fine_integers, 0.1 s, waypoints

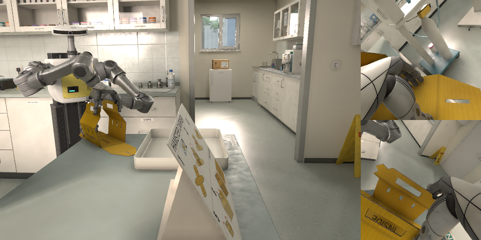R 729 -96 986, -5 0 -100, 1 100 0, 93, tips 9 -9 133, 25 101 135, 7 101 135, -11 102 131. L 509 -99 838, 4 4 -100, -52 86 1, 70, tips 12 -8 134, 25 -94 135, 7 -94 135, -11 -94 131. Base. Camera 1968 -654 1236, -76 61 -22, 63 77 -2
72925,-9637,98630,-111,-30874,-3,9333,896,-854,13347,2474,10056,13542,652,10141,13505,-1115,10177,13128,50892,-9858,83812,-8276,29824,367,6968,1159,-791,13402,2482,-9403,13536,658,-9356,13540,-1118,-9422,13138,0,0,0

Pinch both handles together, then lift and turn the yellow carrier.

72940,-9759,98388,-112,-30864,-3,7688,913,-826,13389,2478,8300,13551,650,8358,13528,-1112,8378,13120,50809,-9851,83143,-8292,29872,801,7150,1098,-720,13400,2581,-9598,13539,605,-9332,13506,-1114,-9439,13139,6,2,0
